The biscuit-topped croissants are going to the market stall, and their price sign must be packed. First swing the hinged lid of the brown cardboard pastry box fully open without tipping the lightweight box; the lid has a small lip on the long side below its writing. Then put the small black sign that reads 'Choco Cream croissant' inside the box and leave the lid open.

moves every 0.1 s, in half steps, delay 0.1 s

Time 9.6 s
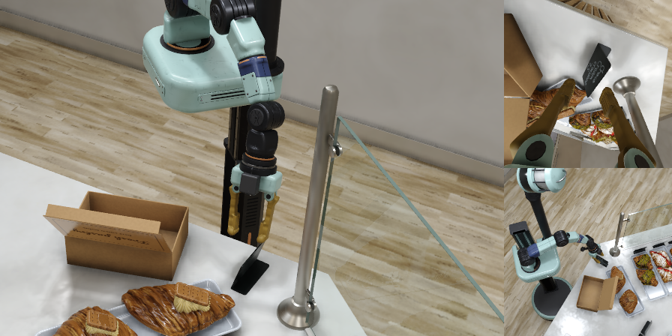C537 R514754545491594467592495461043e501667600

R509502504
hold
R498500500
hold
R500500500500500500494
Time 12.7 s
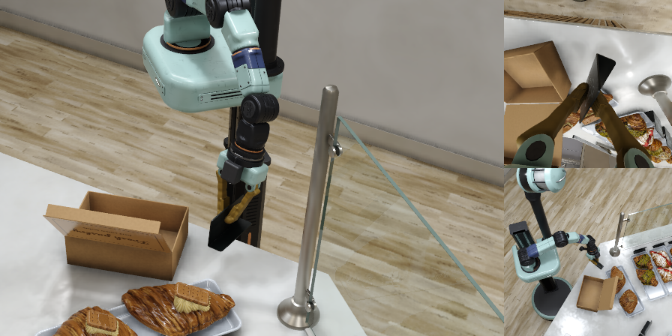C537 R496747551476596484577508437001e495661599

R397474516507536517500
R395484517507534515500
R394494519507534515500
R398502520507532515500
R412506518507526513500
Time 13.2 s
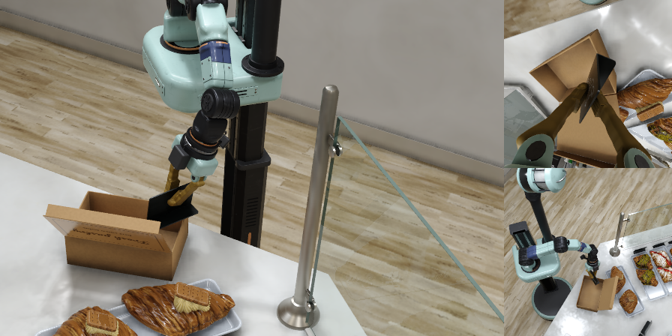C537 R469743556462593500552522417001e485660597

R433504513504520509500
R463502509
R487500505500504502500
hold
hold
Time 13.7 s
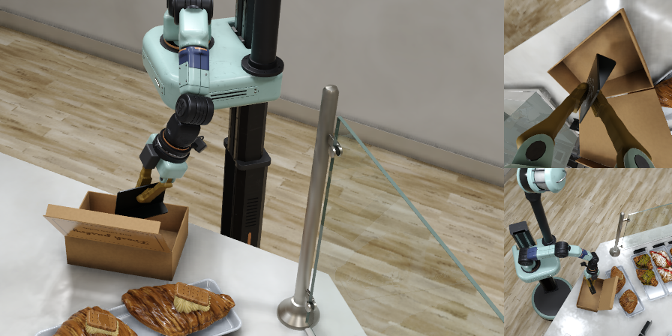C537 R460744557459591506543525413001e481661596

R503526495
R505554493
R503570495
R502572498
R500564500
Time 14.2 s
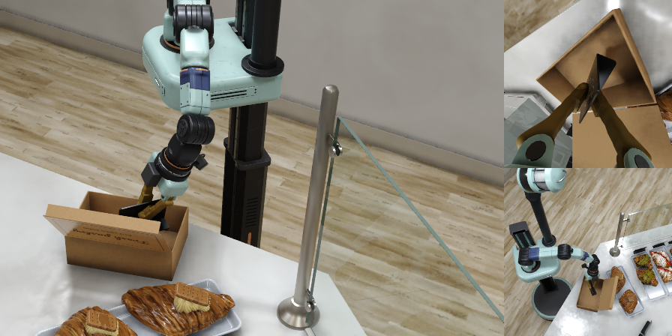C537 R461757557459591507543526413001e481672593

R500552500
R500538500
R500526500
R500514500
hold
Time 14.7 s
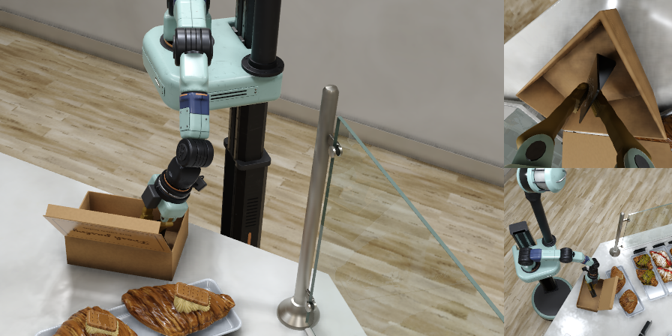C537 R461767556459591506543525413001e481681592

hold
hold
R500498502500500500522
hold
hold
hold
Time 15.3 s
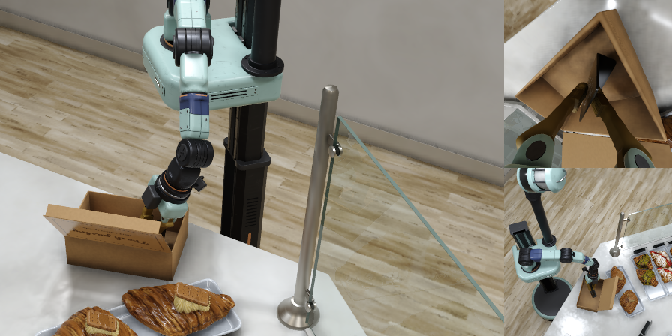C537 R461767557459591506543525413026e481681592

hold
hold
R502488498
R509464494
R514438489500500500506
R518420488
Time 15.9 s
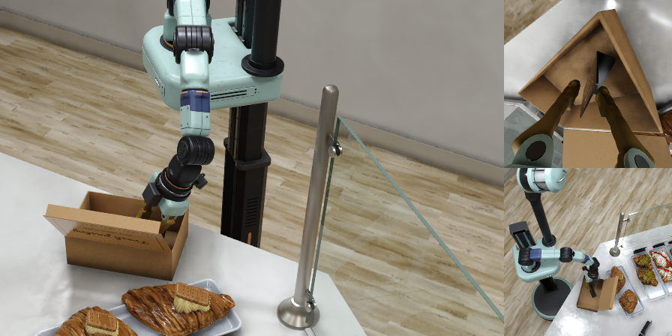C537 R462762556459591506543525413028e482676593

R520416488500500500521
R520420488
R516432489502500502532
R512446489
R507464495500500500500
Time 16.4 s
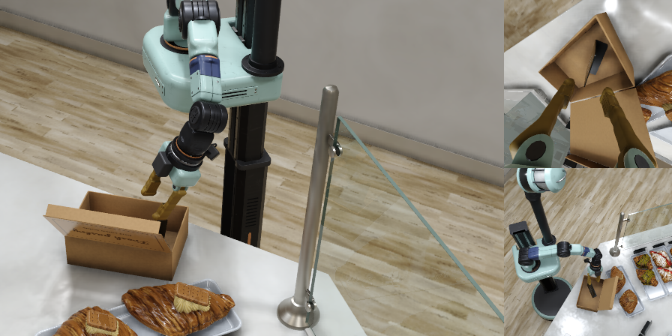C537 R467741552459591506543525414060e484666595

R504484499
hold
R500500500
hold
hold
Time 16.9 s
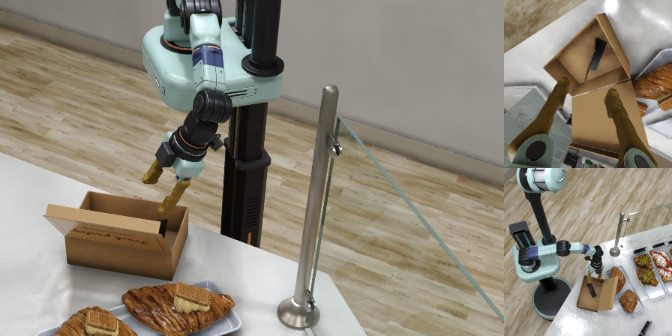C537 R468738552459591506544525414060e485665595

hold
hold
hold
hold
hold
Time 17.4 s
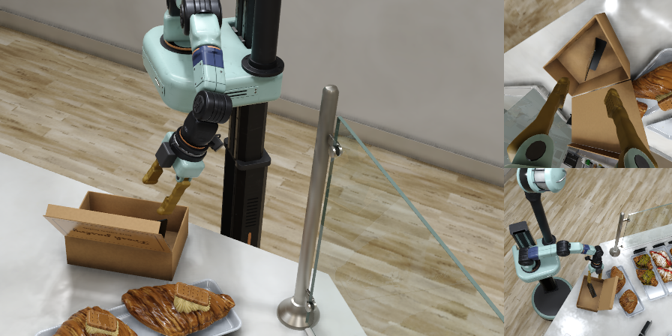C537 R468738552459591506543525414060e485665595

hold
hold
hold
hold
hold
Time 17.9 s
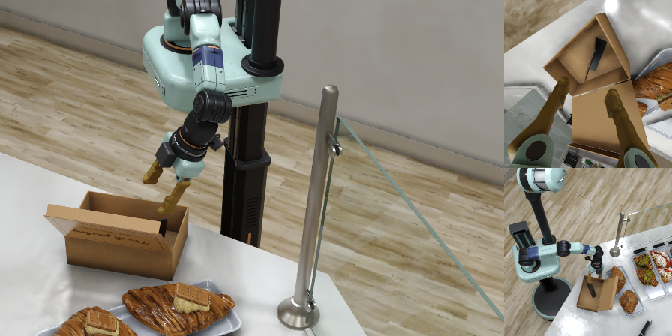C537 R468738552459591506543525414060e485665595

done
